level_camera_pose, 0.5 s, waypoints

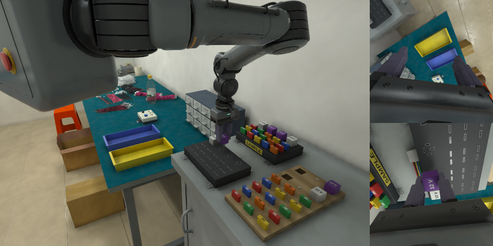R 136 454 799, 0 100 0, -89 0 -45, 31. L -253 135 902, 0 100 0, -97 0 24, 94. Base. Camera 550, -1 44 90, 100 3 0
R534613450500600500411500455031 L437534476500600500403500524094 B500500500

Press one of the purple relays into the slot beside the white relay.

R533617450500600500411500455000
